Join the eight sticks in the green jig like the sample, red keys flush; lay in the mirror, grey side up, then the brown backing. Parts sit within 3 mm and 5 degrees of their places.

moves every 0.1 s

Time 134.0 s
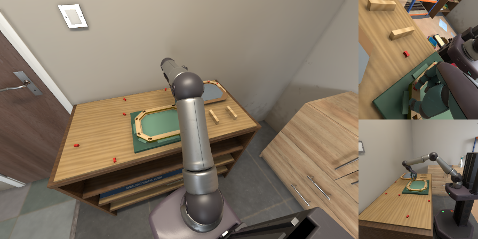C547 R502634404494600504563507422011t515528624i516565625m506544573r490540564l478539557e506560338

R501502499i499501500r500500502
R501491499i499502501r500500502
R504481498500502500500l500500501
R519480491499510499500
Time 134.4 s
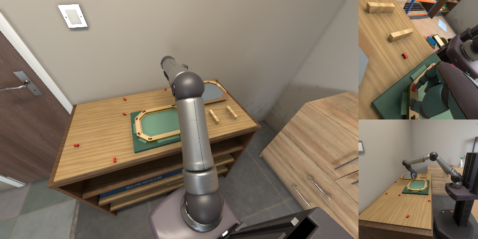C547 R503630403495600504561507421012t515528624i515567626m506544574r490540566l479539559e506559338

R537489483498518498500i500499500
R547501479497523497500
R547508479496523497500
R537509483497519498500
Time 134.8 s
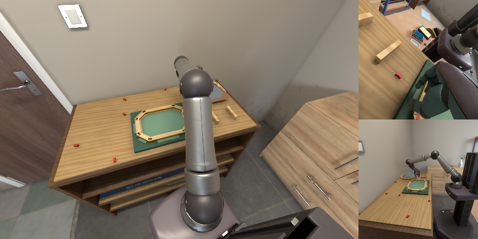C547 R518630397499600501539502408012t515528624i515567626m506544574r490540566l479539559e512556336

R528508487498514498500e507500500
R516504492499508499500e501500500
hold
hold
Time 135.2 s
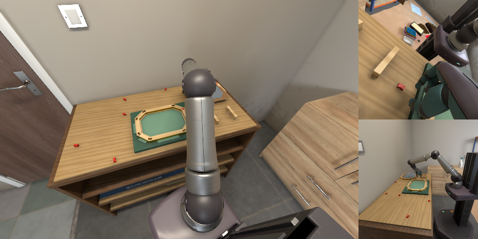C547 R524632394500600500530500404012t515528624i515567626m506544574r490540566l479539559e514556336

R500500499
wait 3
R505502497t500501500i500497499
R510506496500501500500t500506499i501492498m500500499r500500498l500500499
R516511494t500501500i500497500m500500501r499500500l501500500
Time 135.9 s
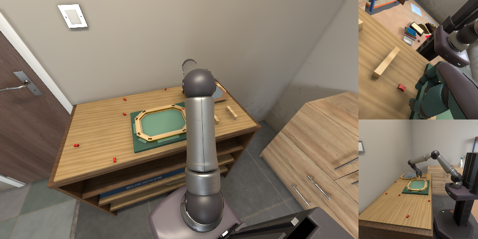C547 R525633394500600500530500404009t515529624i515564625m506544574r490540566l479539559e514556335

R518516493t500506499i500494499m500500499r500500499l500500499
R515519494500501500500t500497501i500503501m500500501r500500501l500500501
R509519496t500498501i500503501
R504516498
